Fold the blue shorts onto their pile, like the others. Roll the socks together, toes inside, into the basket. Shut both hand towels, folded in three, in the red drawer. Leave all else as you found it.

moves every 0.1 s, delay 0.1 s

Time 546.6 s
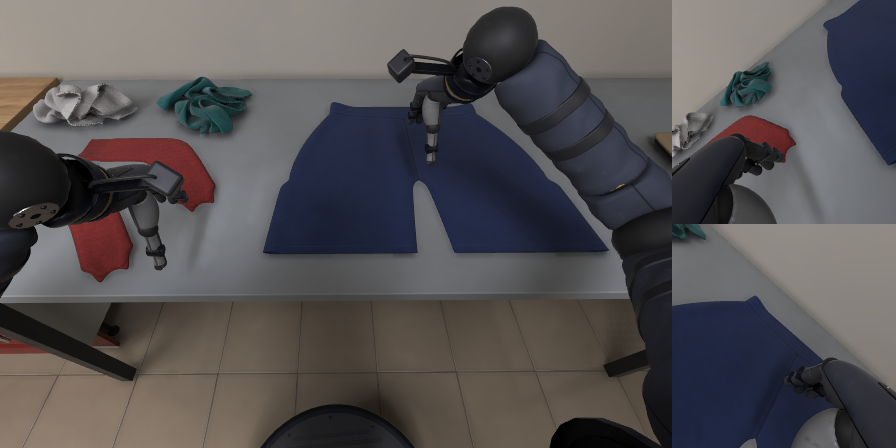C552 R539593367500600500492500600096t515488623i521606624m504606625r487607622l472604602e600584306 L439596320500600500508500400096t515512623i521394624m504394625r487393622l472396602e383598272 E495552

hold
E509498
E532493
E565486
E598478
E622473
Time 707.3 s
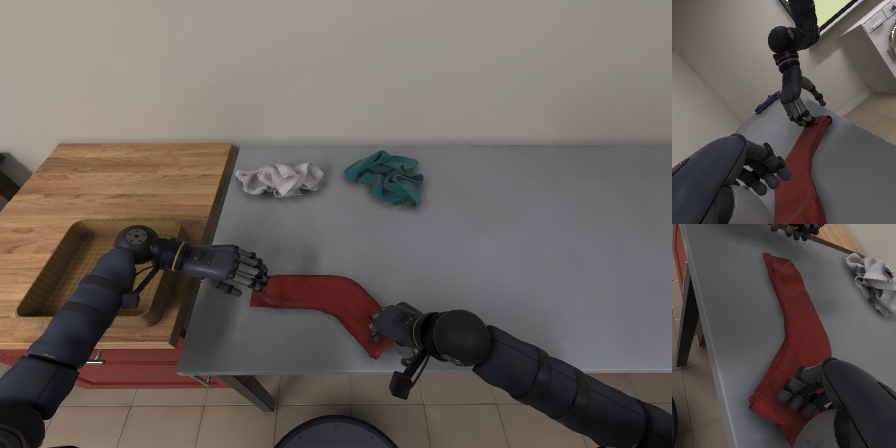C552 R527664298509599489435514575056t515511624i521582625m504583625r487582622l472585609e610619247 L454656324547588496412547508049t515485624i521421625m504421625r488421622l472418609e395622256 E500552

R499490501502500501500
R498493502502500502500
R497494503502500502500
R495495506503500503500
R493495508503500503500
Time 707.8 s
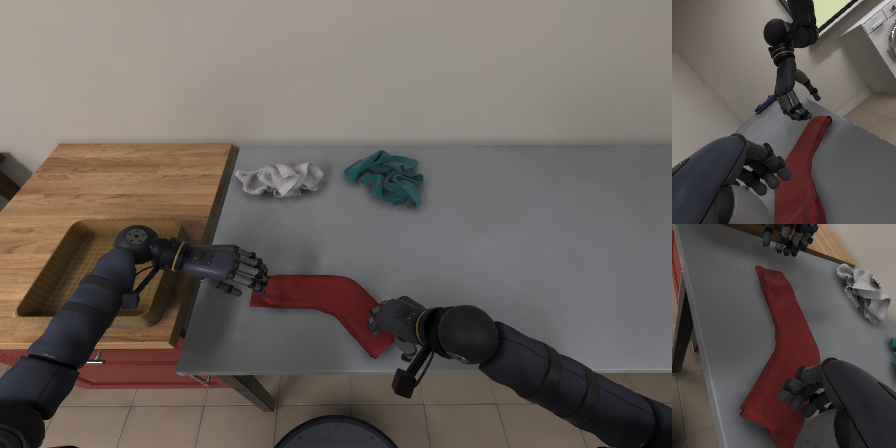C552 R526659299506600493435509575056t515511624i521582625m504583625r487582622l472585609e610619248 L454656325547588496412547508049t515485624i521421625m504421625r488421622l472418609e395622256 E500552

R492496510503500502500
R490497511503500502500
R490498511503500503500
R491498510
R493499509502500501500
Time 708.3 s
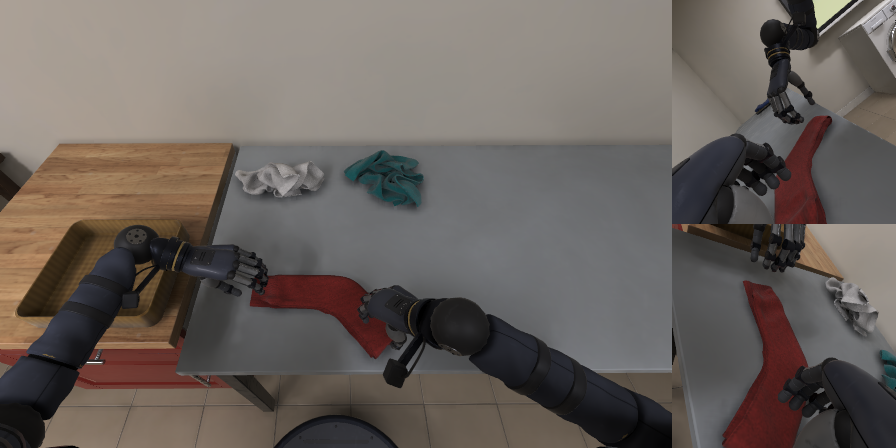C552 R521658305501600498435502576056t515511624i521582625m504583625r487582622l472585609e606621251 L454656324547588496412547508049t515485624i521421625m504421625r488421622l472418609e396622256 E500552

R494500507502500501500
hold
hold
hold
R499501504t500501500i500499500m500499500l500499500
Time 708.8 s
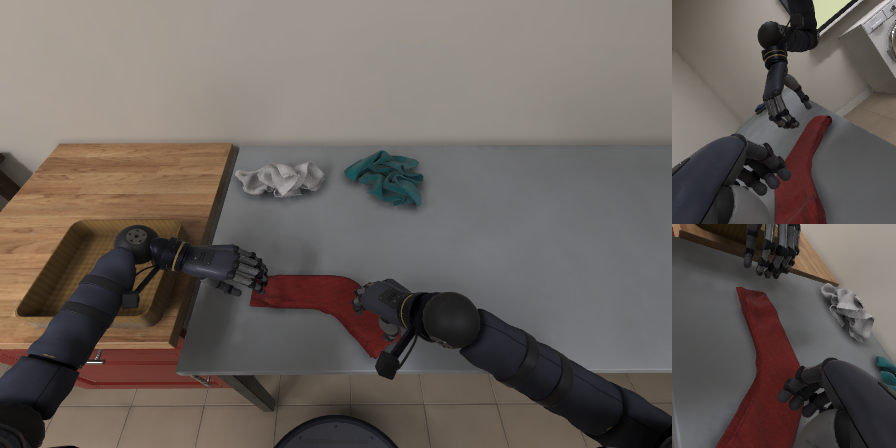C552 R519658308500600500435500576056t515511624i521582625m504583625r487582622l472585609e605622251 L454656324547588496412547508049t515485624i521421625m504421625r488421622l472418609e396622256 E500552

R498504509500499501500t500503500i500497500m500497500r500498500l500497500
R497508512500497501500t500506500m500498500
R498512512500496500500t500502500m500498500
R498515508t500505500i500497500m500498500
R499516503500499500500t500499500i500499500m500499500
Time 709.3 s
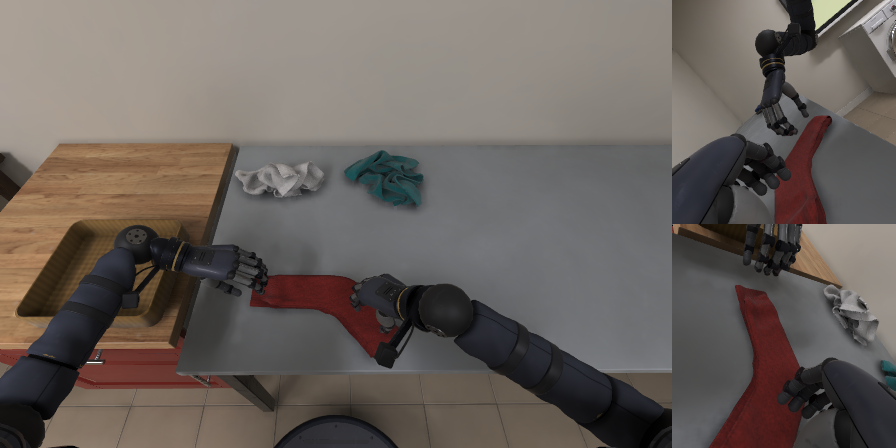C552 R518662313500600500432500573050t515515625i521579625m504580626r487581622l472582609e603623254 L454656324547588496412547508049t515485624i521421625m504421625r488421622l472418609e395622256 E500552

R500514499500499500500
R500511499i500501500
R500507500
R500504500
R500504500
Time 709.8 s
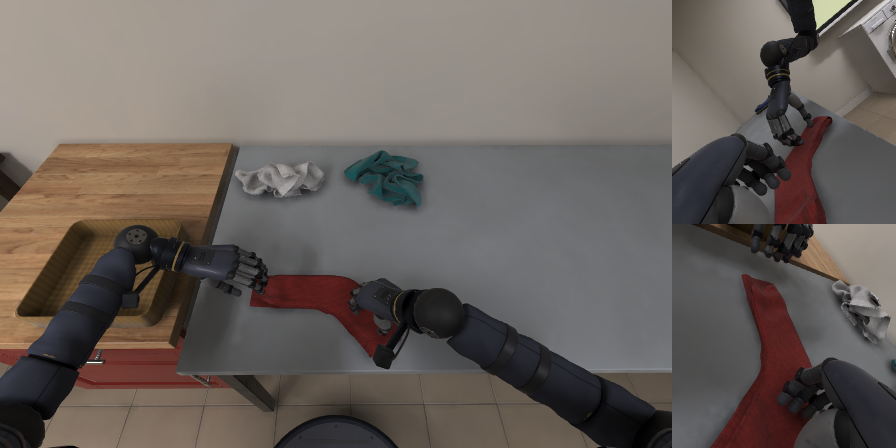C552 R518668313500600500431500572050t515515624i521579625m504579626r487581622l472582609e603623253 L454656324547588496412547508049t515485624i521421625m504421625r488421622l472418609e395622256 E500552

R500506500
R500506500
R500506500
R501506500
R501506500r500496500l500497500
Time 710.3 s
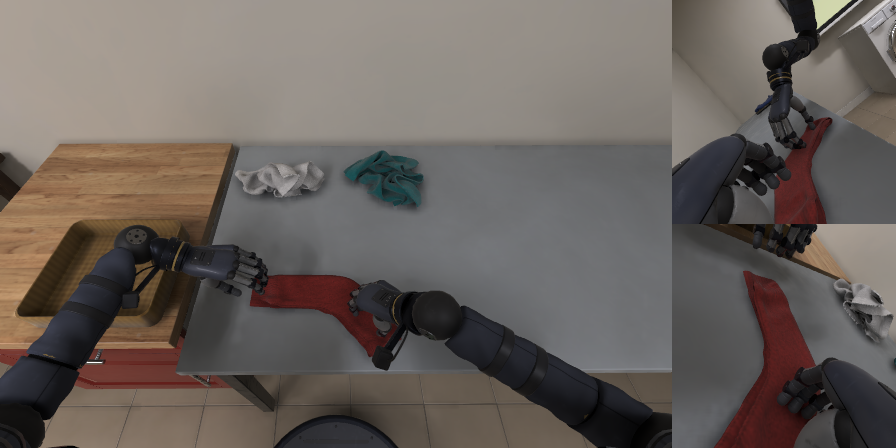C552 R517670313500600500431500572051t515514624i521579625m504579626r487581622l472582609e602624253 L454656325547588496412547508049t515485624i521421625m504421625r488421622l472418609e396622256 E500552

Rt501509499i500496499m500497499r500493500l500494500
R500505501t501519498i500491499m500495499
R499505501501500501500t502531493i499485497m500492498
R499505502t503536489i499482496m500490498r500497500l500497500
R499505502501500501500t503525491i500485497m500489498r500494500l500494500
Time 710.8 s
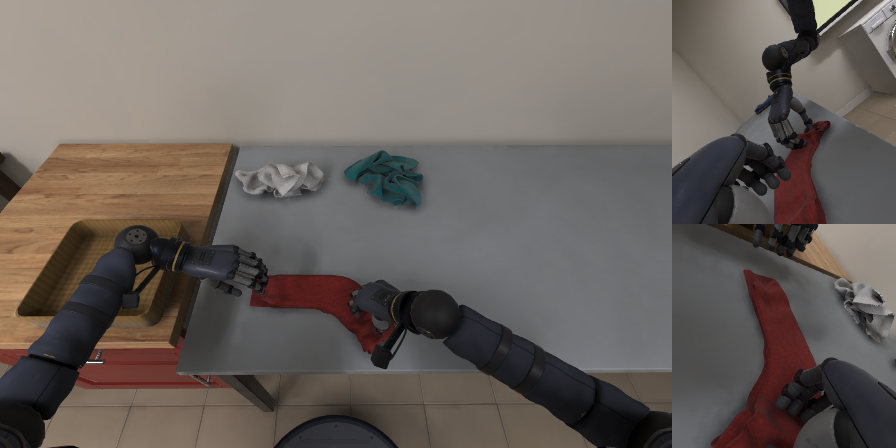C552 R517671314500600500431499572019t516536620i520567623m504573624r487574622l472576609e602624253 L454656325547588496412547508049t515485624i521421625m504421625r488421622l472418609e395622256 E500552

R498502502t501508498i500492499m500492499r500492500l500492500 L500500500
R498500501501500501500t500500501i500494499m500495500r500492500l500492500
Rt499498502i500495500m500497501r500494500l500494500e501499502
R499501501t499496503i500496500r500495500l501495500
R498501502t500498502m500497500r500496500l501496500
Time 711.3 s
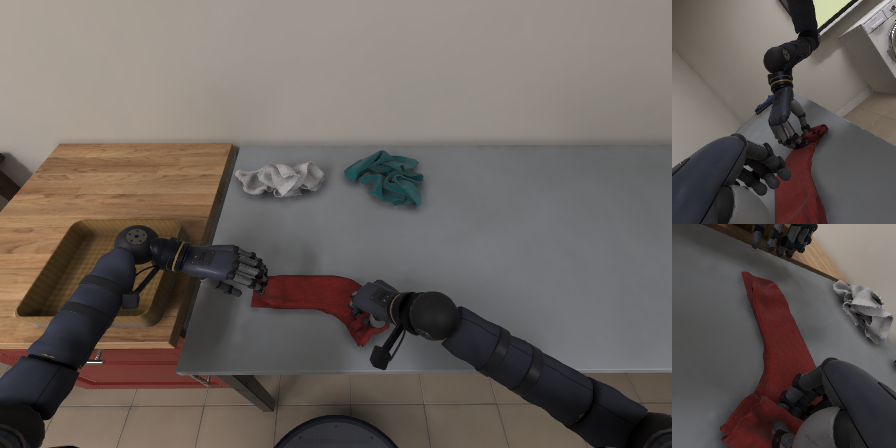C552 R516671314498600502431498572005t517543619i521561624m504564624r487563622l472565609e602624254 L454656324547588496412547508049t515485624i521421625m504421625r488421622l472418609e395622256 E500552

R498501502501500501500m500497500r500497500l500497500
Rt500501500i500496499m500497500r500497500l500498500
R499502501t500508497i500493498m500496499l500498500
R499502502t501512495i500491497m500495498
R498501502t502520491i499486495m500492497
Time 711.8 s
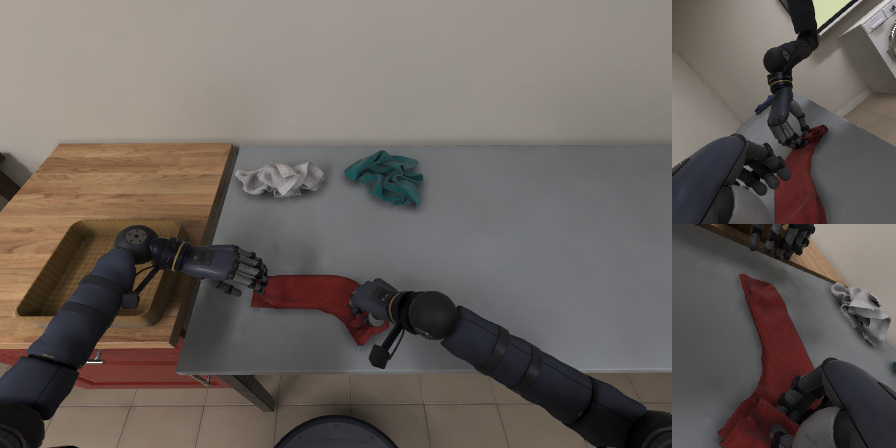C552 R515671315497600503431496572003t516542620i521559624m504561624r487559622l473561609e601624254 L454656325547588496412547508049t515485624i521421625m504421625r488421622l472418609e395622256 E500552

R498501502501500501500t502521490i499485494r500499500l500499500
Rt502522489i499484494m501492497l500499500
R499501501t503523489i500483494m501491497r500498500l500498500
hold
Rt503523488i499482493m500490497r500498499l500498500
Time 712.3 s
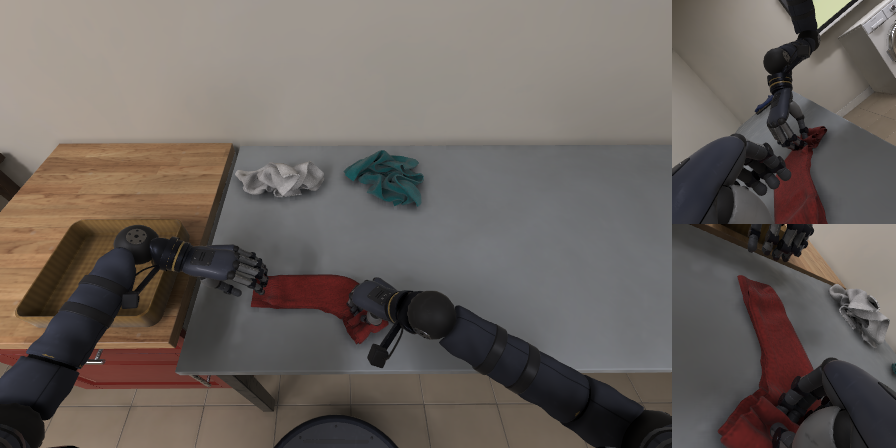C552 R515671316496600504431495572002t517543621i522560625m504560625r487557622l472559609e601625254 L454656324547588496412547508049t515485624i521421625m504421625r488421622l472418609e395622256 E500552

R500501500500500500500t502524487i498481492m500489496r500497499l500498500
Rt502525487l500498500
Ri499480492
R501501500500500500500l500499500
R501497500502500502500
R501493500505500504500m501489496r500499500l500499500
R500487500507500507500t503526487i499479492
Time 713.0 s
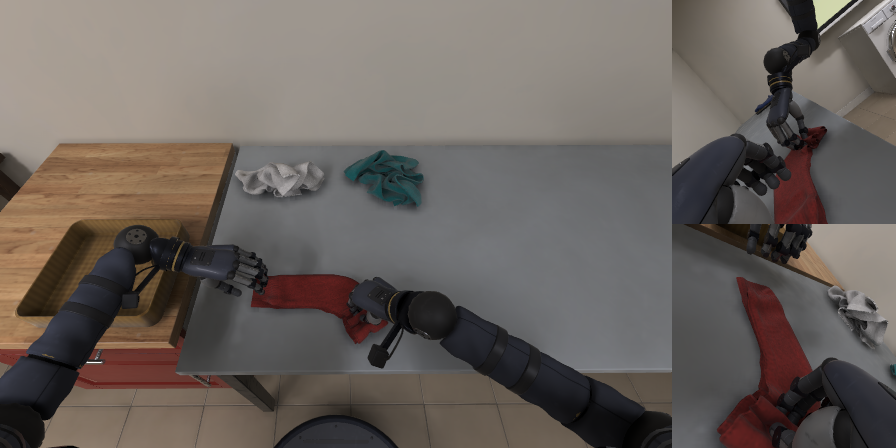C552 R515670316494600506431491572001t517543621i521560625m504559625r487554621l472556609e602624251 L454656324547588496412547508049t515485624i521421625m504421625r488421622l472418609e396622256 E500552

R500483501509500509500m501489495r500498500
R499484501511500511500t502526486m501488495l500499500
R498486501512500511500t502527486i497478491r501498500l500498500
R498487502511500511500
R497488503511500511500t501527485m500487494
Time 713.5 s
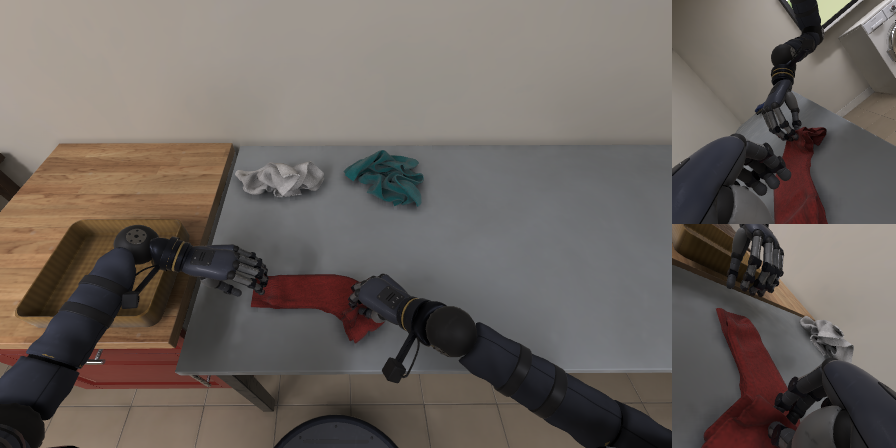C552 R513662317476594525435466568001t519544622i525560626m505560626r487552622l472554609e606622242 L454656324547588496412547508049t515485624i521421625m504421625r488421622l472418609e395622256 E500552

R497490504511500511500r500499500
R497491504511500511500t501527485
R496495504512500511500
R496499503512501511500r500499500
R496501503511501511500
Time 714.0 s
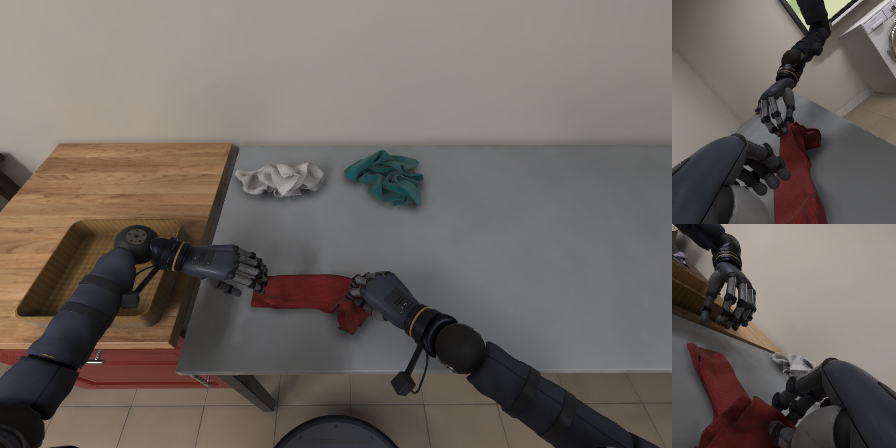C552 R511657320458579544445439557000t519544622i527559626m504560627r488551622l472553609e603625232 L454656324547588496412547508049t515485624i521421625m504421625r488421622l472418609e395622256 E500552

R496502504511500510500
R497503504509500508500
R499503502506500506500
hold
R500500500501500501500
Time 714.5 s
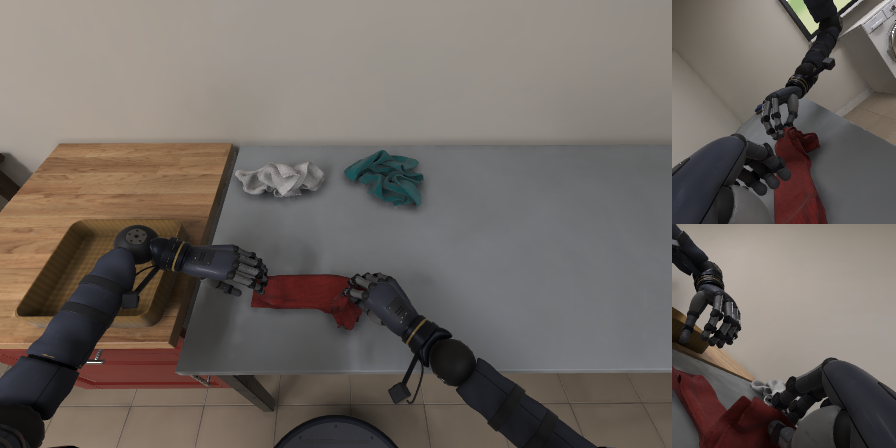C552 R509657322447564555455424547000t519545621i527559626m504560627r488551622l472553609e598628228 L454656324547588496412547508049t515485624i521421625m504421625r488421622l472418609e395622256 E500552

hold
hold
hold
R499498501498500498500 L504500502500500503500
R498496501495500495500 L509499505500499505500
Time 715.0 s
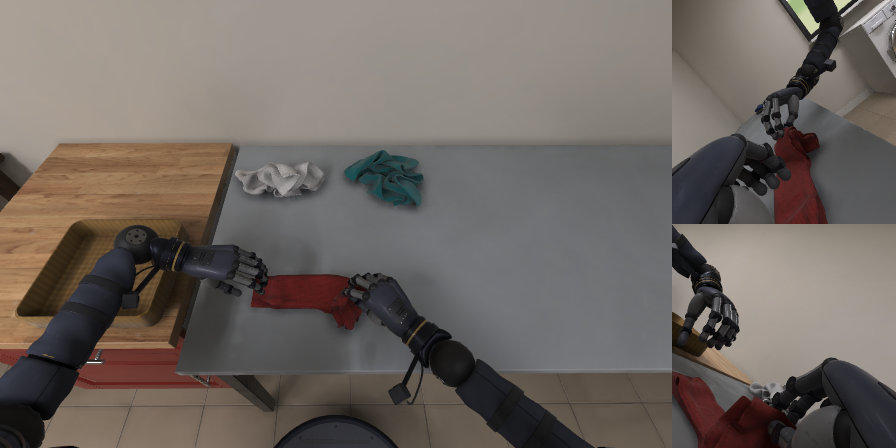C552 R509657322448565555455424547000t519545621i527559626m504560627r488551622l472553609e598628228 L454656325545589496411545508049t515485624i521421625m504421625r488421622l472418609e396622256 E500552

R497494502492500493500 L513499508501499508500
R496493502491500491500 L515499509501499510500
R496492503489500490500 L515500509501498512500
R496492502488500489500 L515500509501498513500
R497494502488500488500 L513500507501498513500
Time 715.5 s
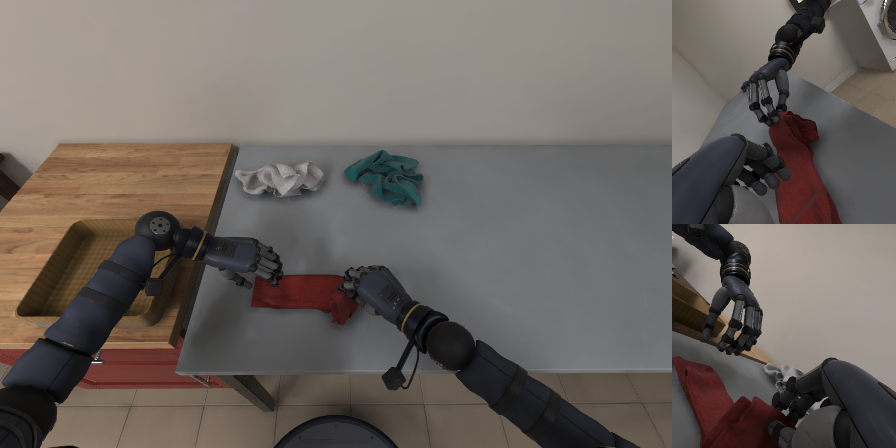C552 R507654323461582541444443560000t519544622i527559626m504560627r488551622l472553609e602626238 L461656329527596498404527506049t515485624i521421625m504421625r488421622l472418609e398621263 E500552

R498496502488500488500l500499500 L509501505501498513500
R498497502488500488500 L505502502501499512500
R498498501487500488500e497496534 L503503500501500511500
R499499501487499488500t501527485i493478491 L502506500500500510500
R499499501488499488500 L502508500500500509500
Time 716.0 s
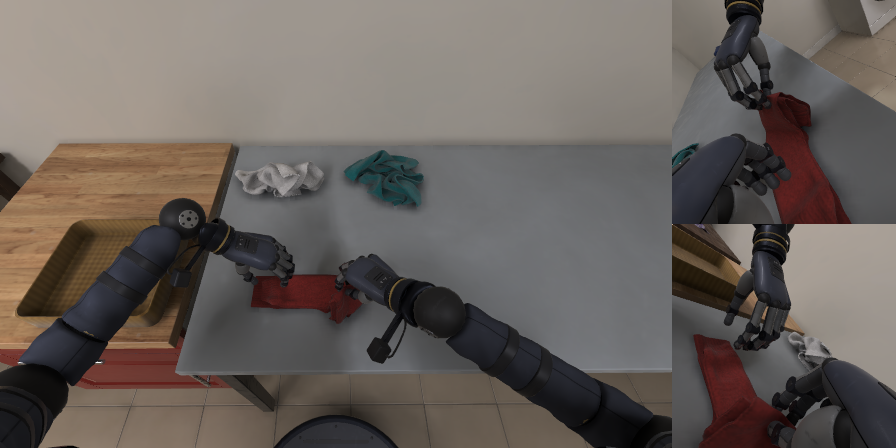C552 R507653323479595522435469569000t519544622i527559626m504559626r488551622l472552609e601624252 L464658331506600500400506504049t515485624i521421625m504421625r488421622l472418609e399620267 E500552

R499500501488500488500m501487494 L502511499500500509500
R499500501488500489500t501528485m501487494 L502511500501500509500
R499500501489500489500i494478490 L501512500501500507500
R499501501490500490500m500487494r500499500 L501513499500500505500
R499504501492500492500 L500513499
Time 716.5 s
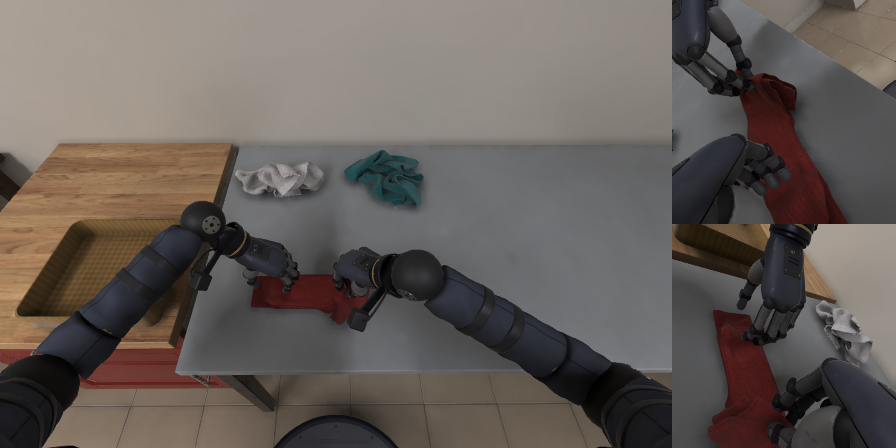C552 R507654323502600499431502572000t519543622i527558626m505559626r488551622l472552609e593623270 L464665331490599500401490504049t515485624i521421625m504421625r488421622l472418609e401620270 E500552

R499506501493500494500t501529484 L500513500
R499506500495500496500 L500512500
R499505501497500497500i492479491 L500509500
R499505501 L498505502
R498505502 L496501504
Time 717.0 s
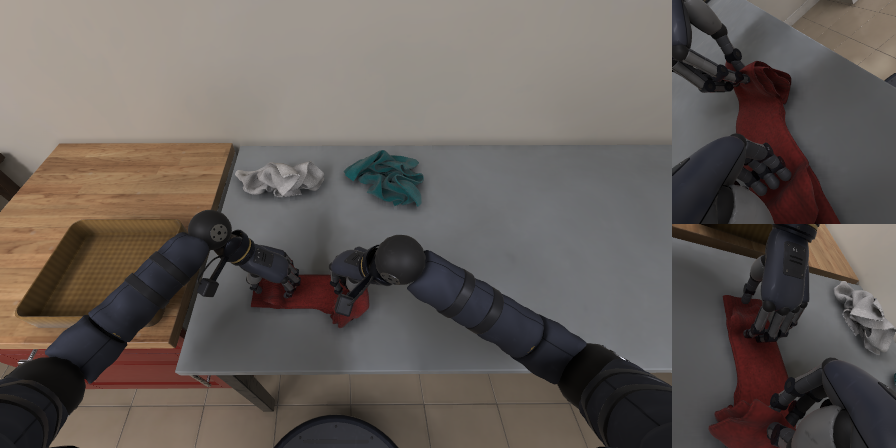C552 R507657323509599491431513572000t518543622i529556626m504559627r488550622l472552609e589623274 L464670331490599500401490504049t515485624i521421625m504421625r488421622l472418609e402621270 E500552

R496507504m500486493l500499500 L493500507
R494509506501500501500t505528485r500499500 L491501510
R494510507t505528485i491484493 L490501511
R494510507501500501500m502486494 L491500510i499500500
R493509507502500502500l500499500 L491501510
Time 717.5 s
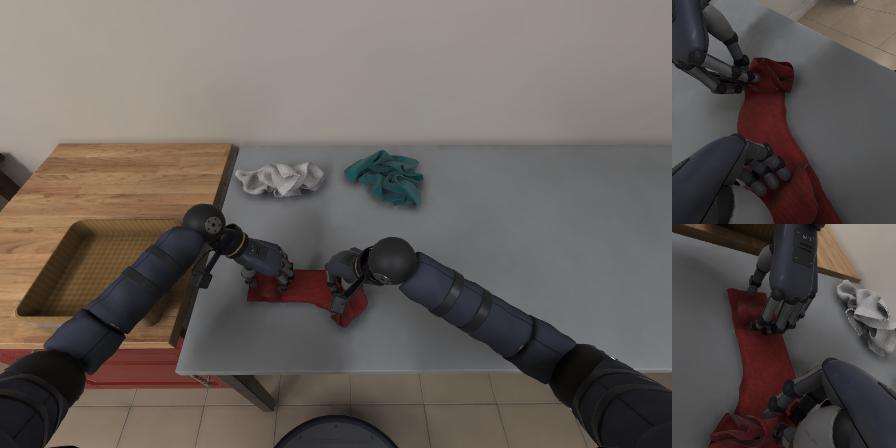C552 R505661326508599492431512572000t514546622i529552625m502559626r488549622l472551609e587624274 L460670335490599500401490504049t515485624i521420625m504421625r488421622l472418609e402620272 E500552

R493509506502500502500m502485493 L491501510
R494509506503500502500r500499500 L492500509m500500501
R493509507503500503500 L491501509
R493508508503500503500 L492501509i500501500
R493508508504500503500 L492501509
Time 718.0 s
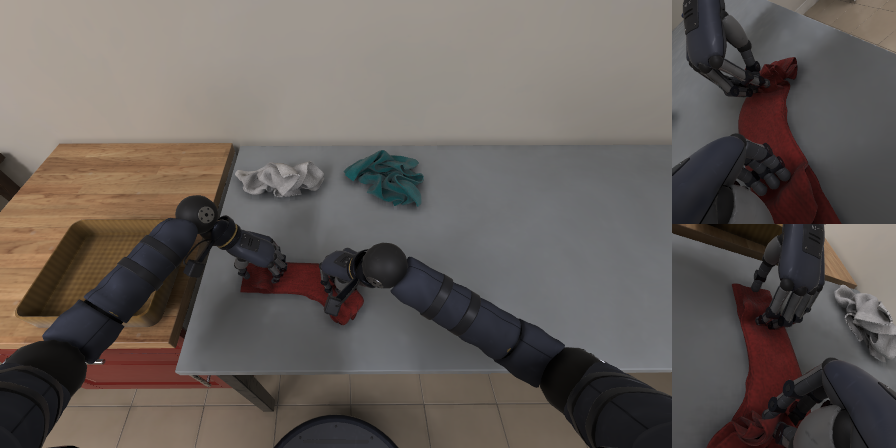C552 R500666330503600497431505572000t514546622i529552625m503559627r488549622l472550609e584626273 L455670341490599500401490504050t515485624i521421625m504420626r488421622l472418609e402618275 E500552

R494509507504500504500 L492501508
R494509506504500504500 L493501507
R495507505504500504500 L495501505i501500501
R497505503503500503500 L497501504
R499504502
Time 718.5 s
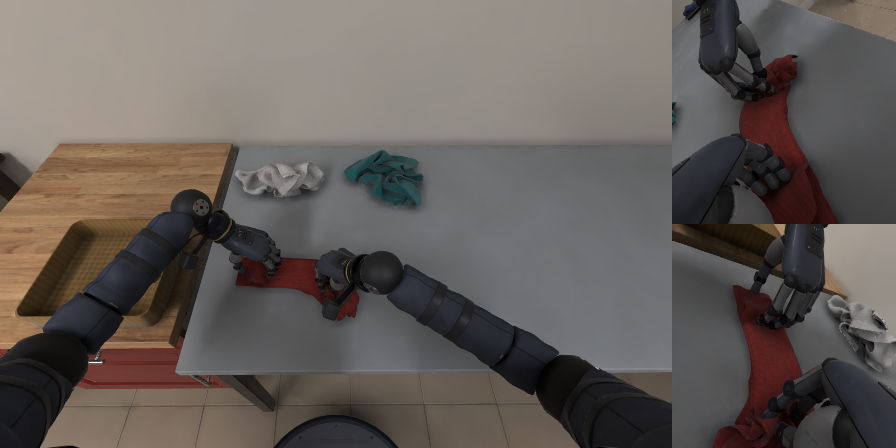C552 R497670334496600504431495572000t514546622i529552625m503559627r488549622l472550609e583628271 L452670345490599500401490504050t515485624i521421626m504420626r488421622l472418609e403617277 E500552

hold
Li500500499m500500499
hold
hold
Li499500500
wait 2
R501503500502500502500t505523488i491487494m501487494r500501500l500501500
R502503499505500506500t503509496i492494497m501491496r500504500l500504500
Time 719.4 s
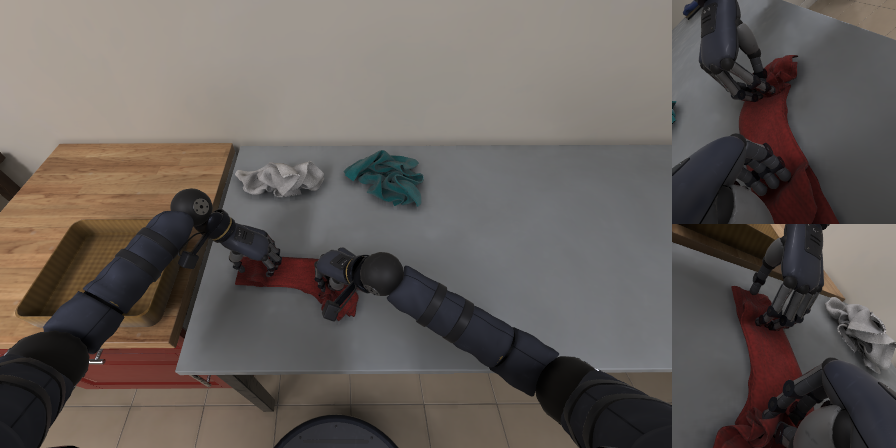C552 R497670334495600506431492572000t513546622i528553625m503559627r488549622l472551609e583628270 L452670345490599500401490504050t515485624i521421625m504420625r488421622l472418609e403617277 E500552

R503503498508500508500t502490502i494504499m501501498r500509499l500513501
R504502498509500509500t503490503i497502499m502497498r500506500l500507500 Lm500501501
R504501497510501509500t504481503i497509499m501505498r500513500l500511500
R505501495510501509500t503487503i498504500m501501499r500504500l501502499
R505500494509500509500t503480502i498511500m500509500r500509500l501507500
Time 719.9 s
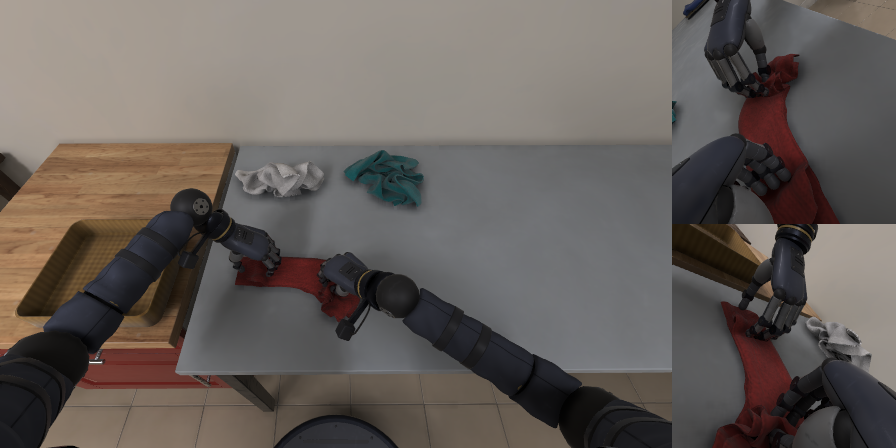C552 R498669333479595523435469569013t515534624i521563625m504562625r487562622l472564610e589630259 L452670345490599500401490504049t515485624i521421625m504421625r488421622l472418609e403617277 E500552

R506500494507500507500t502487501i500502500m500503500r500502500l500503500
R507499494505500506500t501483499i501506500m500508500r500508500l500509500
R507499493504500504500t500489499i501501500m500502500r500503500l500504500
R507500493503500502500t499486499i500506500m500507500r500508500l500508500 Li501500500
R506500494 Lm500499500
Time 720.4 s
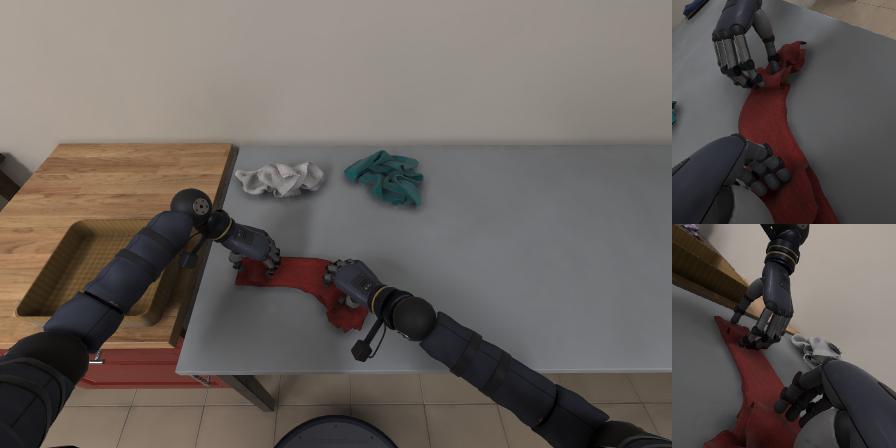C552 R501668330470590532438456565037t517518623i521569625m504569625r487570622l472572610e593630250 L452670345490599500401490504049t515485624i521421625m504421626r488421622l472418609e403617277 E500552

R507500494t499488500i500507500m500507500r500507500l500507500
R507501494t499489500i500506500m500506500r500506500l500506500
R506501494499500500500t499489500i500506500m500506500r500506500l500506500
R506501494498500499500t499492500
R507502494498500498500t499494501 Li499500500
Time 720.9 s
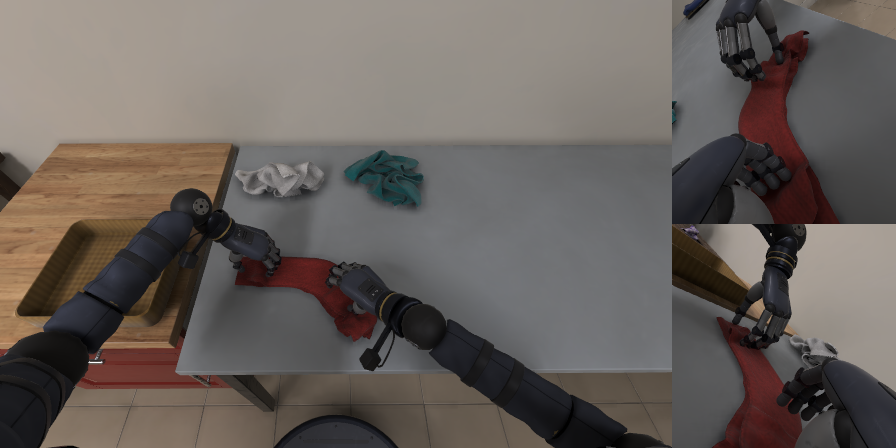C552 R504667327470590531438457565056t516508623i521579625m504579625r487579622l472582610e597628248 L452670345490599500401490504050t515485624i522421625m504421625r488421622l472418609e403617277 E500552

R508502493498500498500t499496501
R508503492498500498500t499498501 Lm499500500
R508503492498500498500t499499501 Li500500501
R507503493498500498500t499499501
R506503495498500498500t500499500
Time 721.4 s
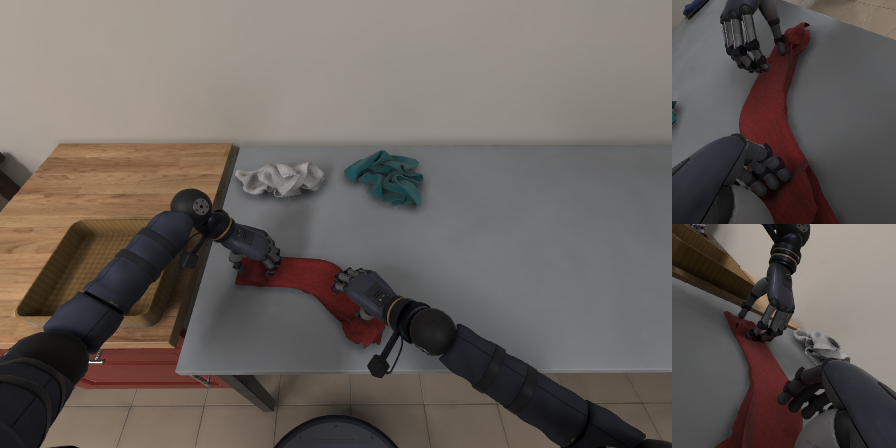C552 R507667323473592528436461566053t514512625i521579625m504580625r487580622l472582610e600627246 L452670345490599500401490504049t515485624i521421626m503421625r488421622l472418609e403617277 E500552

R504499497497500498500t500498500
R502494499496500496500 Lm500499500
R500486501494500494500t500498500 Li500499499m501499500
R499480501492500492500t500502500
R502479498491500491500t501503500
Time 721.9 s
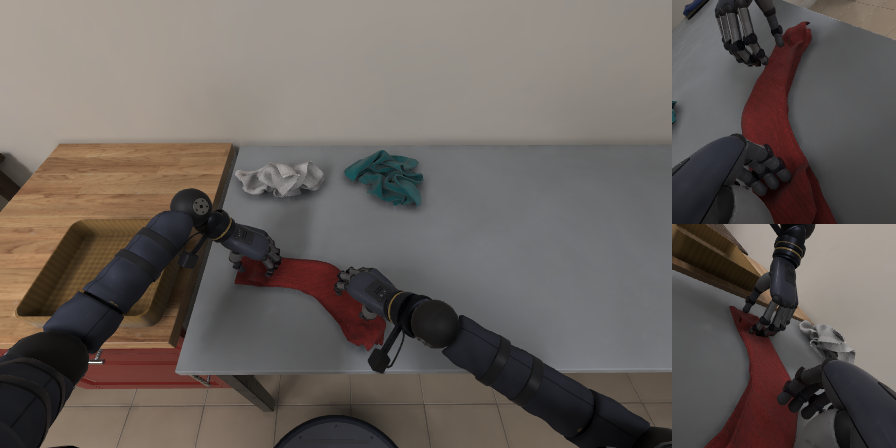C552 R508662322482596519433473570054t514511625i521579625m504580625r487580622l472582610e601625252 L451670345490599500401490504050t515485624i521421625m504420625r488421622l472418609e403617277 E500552

R506480494490500491500t501503500
R508484492492500492500
R507489493494500494500
R504494496
R501498499 Lm500500501
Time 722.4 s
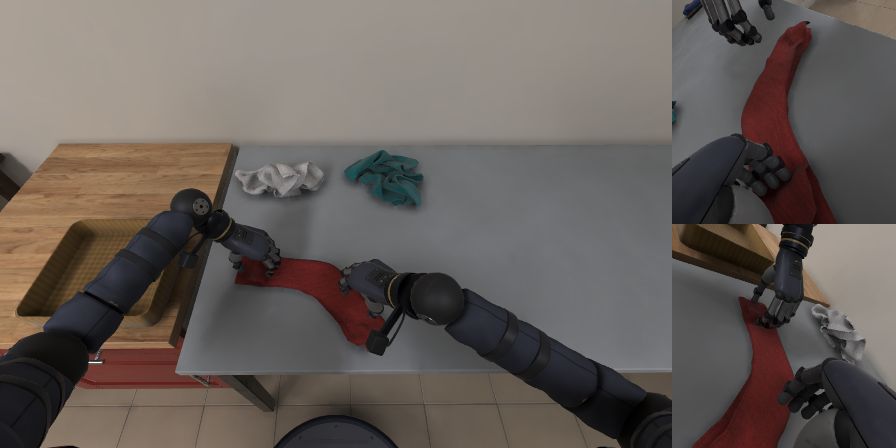C552 R512655318494600507431491572051t515514625i521579625m504580625r487580622l472582610e601623259 L451670345490599500401490504050t515485624i521421625m504420625r488421622l472418609e403617277 E500552

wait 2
R500500500
Li500500501
R500500498i500501500
R503500494499501499500
R506501487498501498500t500499500i500502500m500502500r500502500l500502499
R509501480498502498500 Lm499500500
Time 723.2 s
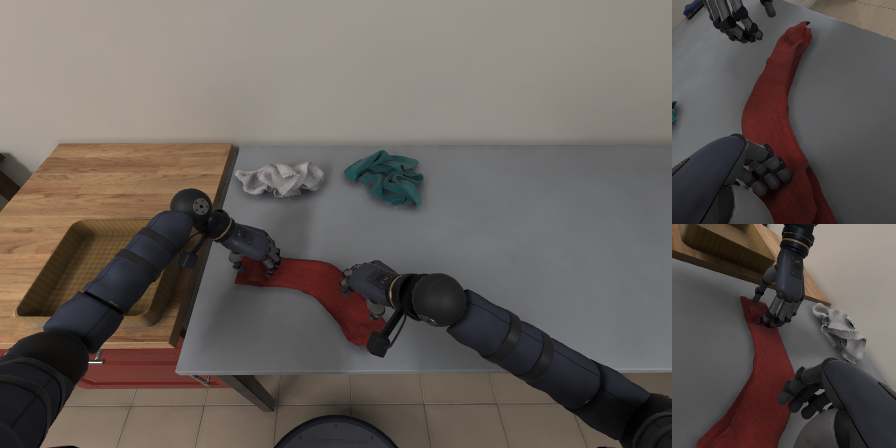C552 R513655316494600506432491573051t515514625i521580625m504580625r487580622l472582610e602623258 L452670345490599500401490504049t515485624i521421626m504421626r488421622l472418609e403617277 E500552

R511502476497503498500t500497500i500502500m500502500r500503500l500503500
R510502477497503498500 Li500499500
R508503480497503497500t500497500i500503500m500502500r500502500l500502500
R507505484496503497500r500502500 Li501499499m500499499
R506506488496503497500t500497500i500503500m500503500r500503500l500502500
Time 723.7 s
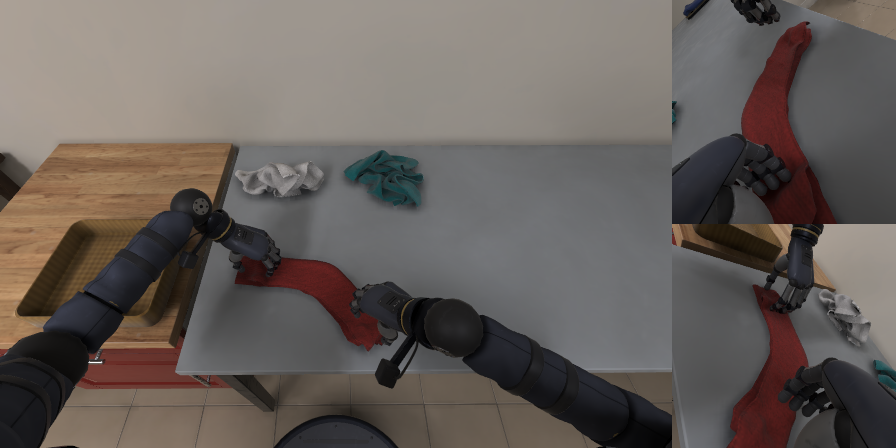C552 R518656304499600501436499577058t515510625i521583625m504583625r487584622l472586609e606622249 L451670345490599500401490504049t515485624i521421626m503421625r488421622l472418609e403617277 E500552

R503505492497503497500r500502500
R501507495497502497500 Li500499500m501500500
R500512498496501497500
R499517501495501496500 Lm501500501
R499521502495500496500 Lm500500501
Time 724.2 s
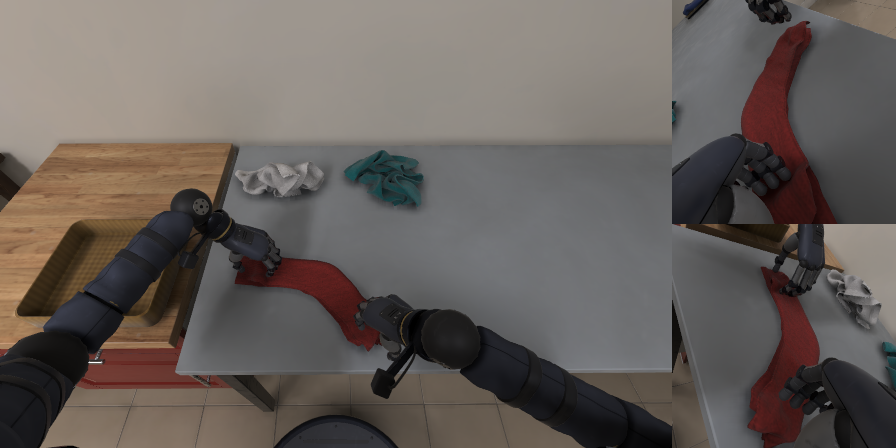C552 R520661300505600494439508579062t515508625i521585625m504585625r487586622l472588609e603624249 L451670345490599500401490504050t515485624i521420625m504420625r488421622l472418609e403617277 E500552

R499520501496500497500
R500515500e499500502
R501509499 L500501499
R503504497 L502501497i499500501
R504501494 L504501494
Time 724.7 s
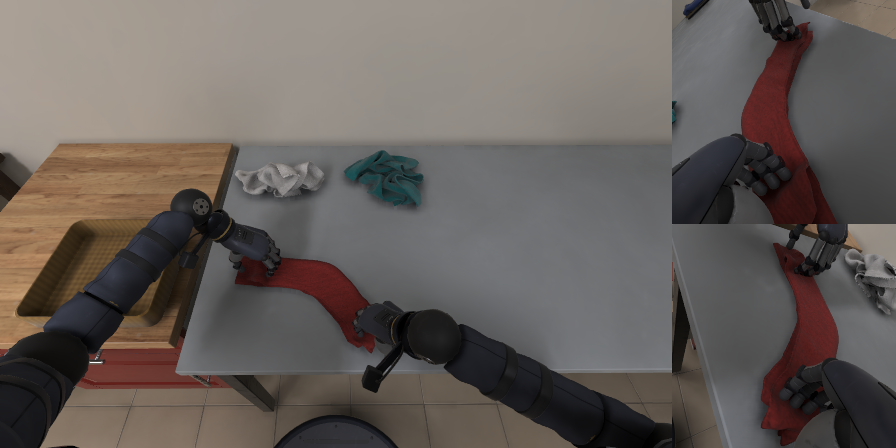C552 R520670300508599489440514579062t515508625i521585625m504585625r487586622l472588609e603624249 L452670344490599500401490504050t515485624i521420625m504421625r488421622l472418609e403617277 E500552

R507501491 L507501490
R509501488 L509501487i500499500
R510501487m500500501 L510501486
R510501487 L510501486
R510501487i500499501 L510501486i501499500
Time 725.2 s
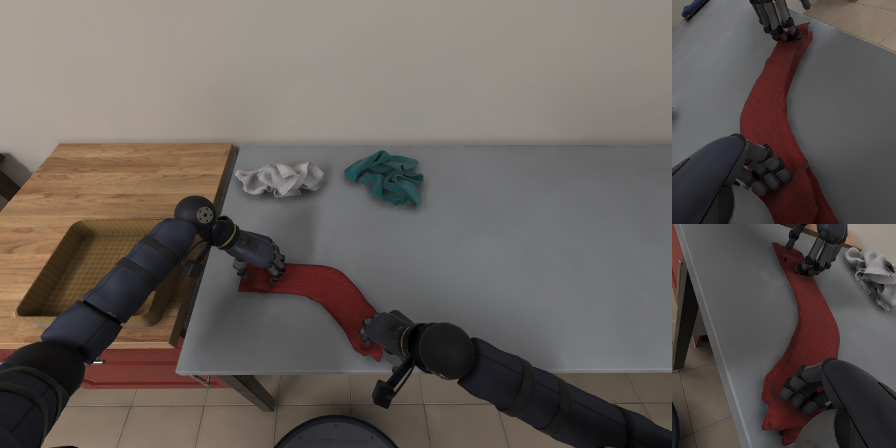C552 R524670294508599489440513579063t515508625i521586625m504586625r487586622l472588609e608621244 L456670339490599500401490504049t515485624i520421626m504421625r488421622l472418609e402619273 E500552

R510501486 L510501487
R510501486 L510501486
R510501486 L509501486m499499501
R510501487 L509501487
R509501487 L510501487i500499500
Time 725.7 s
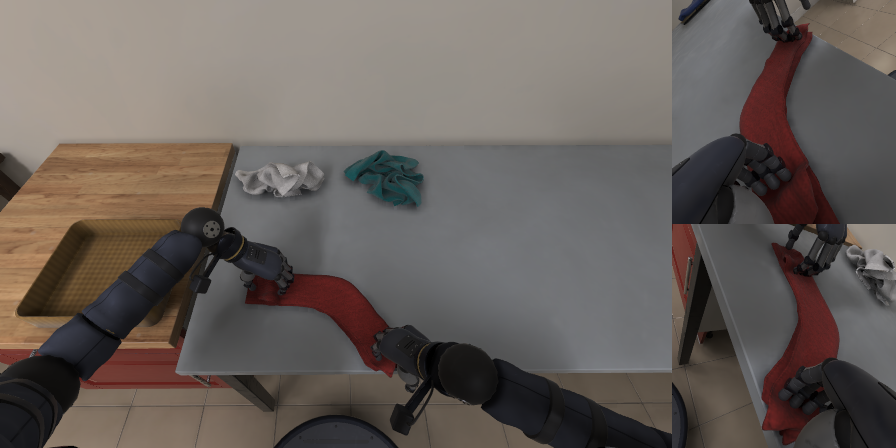C552 R530669287508599490440513579063t515508625i521585626m504586626r487586622l472588609e614616238 L461670331490599500401490504049t515485624i521421626m504421626r488421622l472418609e401621269 E500552

R509502487m500499500 L510501486
R509501488i500499500 L509501487
R508501490i500499499 L507501490i500499500m501498500
R505501494 L504501494
Rm500500499 L502501497
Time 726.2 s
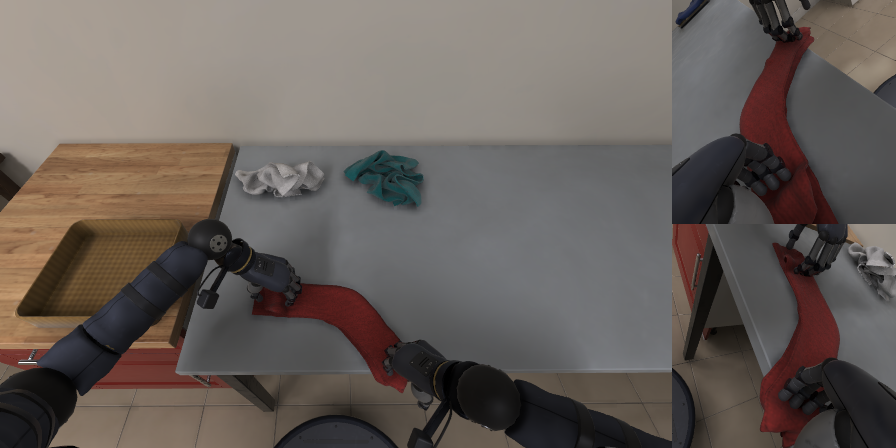C552 R534670281508599489440513579062t515508625i521584626m504585626r487586622l472588609e618612235 L465670326490599500401490504050t515485624i521421625m503421626r488421622l472418609e401622266 E500552

Ri500501500 Lm500499500
R500501500
hold
hold
Rm499500501
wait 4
R501502500503500502500m500501500
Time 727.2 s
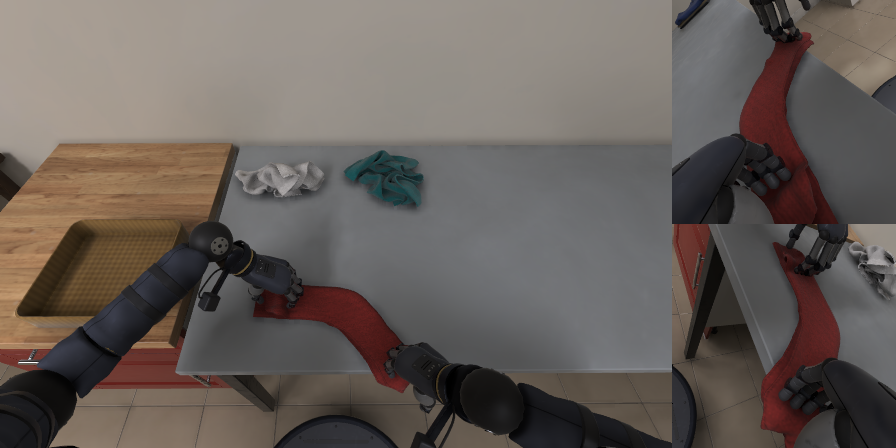C552 R534670281508599489440513579062t515508625i521585625m503585625r487586622l472588609e619611234 L466670325490599500401490504050t515485624i521420625m504420625r488421622l472418609e401622266 E500552

R501503499506500504500 Lm500500499
R502504499509500507500m501501500 Li500500499
R502506499512500510500m501501501
R502506498513500511500 Lm500500501
R501506497513500510500 Li500500501
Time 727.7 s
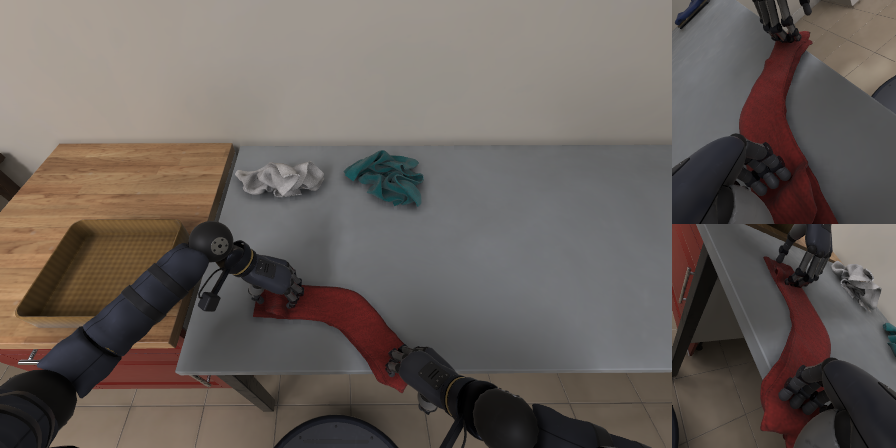C552 R534672281496600506439493579062t515508625i521585625m504585625r487586622l472588609e622605224 L466670325490599500401490504050t515485624i521420625m504420624r488421622l472418609e401622266 E500552

R501506498514500510500m500501500
R501506498514500511500i500499500r500499500l500499500
R500505498514500511500t500501500m499500500
R500505499514500511500t500502500m500498500l500499500
R500506499513500510500t500504500i500497500r500494500l500495500
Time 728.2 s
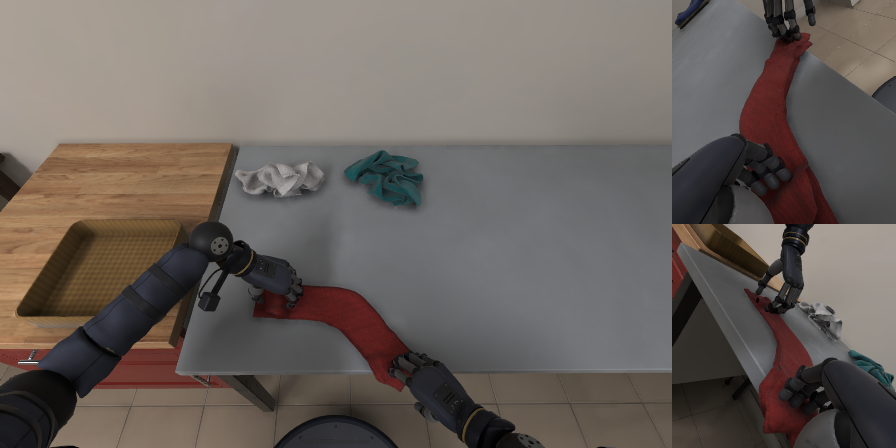C552 R534674281476592531444461573062t515508625i521584625m504585626r487585622l472587609e611605198 L466670325490599500401490504050t515485624i521421626m504421625r488421622l472418609e401622266 E500552

R500507499513500510500t500502500i500498500m500498500r500498500l500499500
R500507500513500510500t500505499i500497500m500498499r500495500l500495500e428517460
R499505501513500510500t500499500i500499500m500499500r500501500l500501500e440516479
R498503502510500508500t500499500i500501500m500499500
R499502503507501506500t500501500i500498500m500497500r500500499l501500500
